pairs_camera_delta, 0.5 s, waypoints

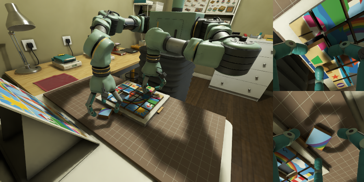R -130 68 506, -6 85 52, -98 -16 15, 80, tips 0 -48 146, 42 24 147, -42 24 147. L 68 -9 636, -3 85 53, -58 42 -70, 44, tips 0 28 132, 28 -14 132, -28 -14 132. Base. Camera 377, 4 -86 -52

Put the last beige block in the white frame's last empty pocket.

R: position x=+0 y=+17 z=+12 grip=-25 thumb thumb_x=+0 thumb_y=+13 thumb_z=-11 index index_x=-11 index_y=-7 index_z=-11 middle middle_x=+11 middle_y=-7 middle_z=-11 | L: position x=+1 y=+12 z=+9 rotation rx=-0.3 ry=-0.3 rz=-0.4 grip=-15 thumb thumb_x=+0 thumb_y=-5 thumb_z=-2 index index_x=-13 index_y=+4 index_z=-6 middle middle_x=+13 middle_y=+5 middle_z=-6 | base forward=+0 left=+0 turn_left=+0.0
